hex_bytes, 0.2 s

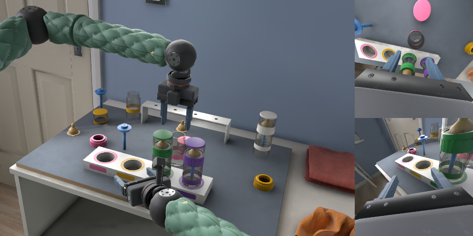R -83 602 808, -47 22 85, 88 0 48, 86. L 27 498 944, 0 100 0, 93 0 -36, 66. Base. Camera 675, 3 45 89, 100 -6 0

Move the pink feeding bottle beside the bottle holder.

7FD80480280080080037C8DE8038B3800800800673800800800
